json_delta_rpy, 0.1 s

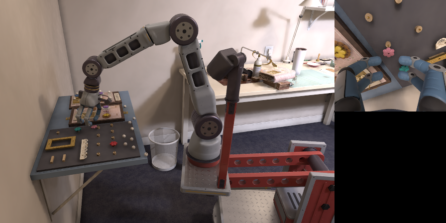R 830 100 856, 20 5 -98, 9 99 7, 33, tips 18 -24 131, 18 25 131, -18 24 131, -18 -24 130. Base. Camera 387 1019 1382, 9 -89 -44, -99 -11 0

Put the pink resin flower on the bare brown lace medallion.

{"arm": {"position": {"x": 0.4, "y": -1.2, "z": -2.9}, "rotation": {"roll": -0.8, "pitch": -1.6, "yaw": -2.5}, "grip": 0.27}}
